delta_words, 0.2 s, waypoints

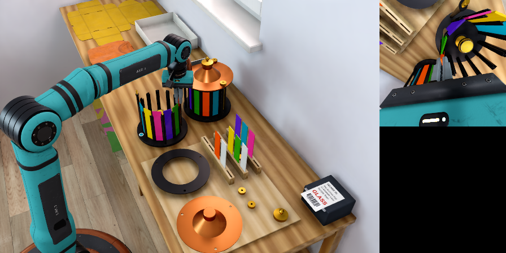R -64 908 1128, 0 100 0, -100 0 8, 2. Camera 1072, -2 68 73, 100 3 0

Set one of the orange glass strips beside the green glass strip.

R down 8 tipaway 0 close 2
